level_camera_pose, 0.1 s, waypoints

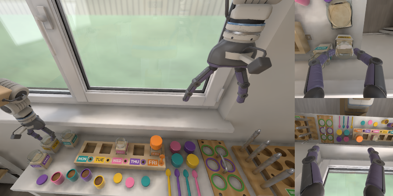R 182 201 260, 0 100 0, -100 0 5, 126, tips 0 -74 146, 0 74 147. L -520 542 357, 0 100 0, -100 0 5, 47, tips 0 33 146, 0 -30 147. Base. Camera 647, 0 61 79, 100 0 0
R546550315500600500400500505126t500500500i500500500 L370635339500600500400500505047t500500500i500500500 B500500500

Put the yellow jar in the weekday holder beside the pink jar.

L370635339500600500400500504028t500485496i500517495 B501500500
